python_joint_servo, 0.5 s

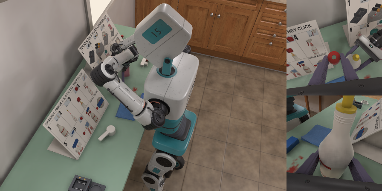R joints 82 47 -108 85 -33 64 -102, 409 -103 55, -34 75 -57, 91 41 0, 74. L joints 132 5 -104 114 -88 73 103, 415 -42 255, 56 -3 -83, -9 -100 -3, 36. Torso joints 402. Base. Camera -166 994 1457, 22 -61 -76, -93 -37 3
right.servo_j([1.426, 0.819, -1.880, 1.480, -0.568, 1.122, -1.789])
right.gripper.move(0.074)
left.servo_j([2.309, 0.080, -1.810, 1.983, -1.542, 1.282, 1.792])
left.gripper.move(0.036)
torso.move(0.402)
base.move(0.000, 0.000, 0.000)

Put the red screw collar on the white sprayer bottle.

right.servo_j([1.426, 0.818, -1.880, 1.480, -0.568, 1.122, -1.788])
right.gripper.move(0.064)
left.servo_j([2.267, -0.214, -1.808, 1.725, -1.530, 1.327, 1.948])
left.gripper.move(0.026)
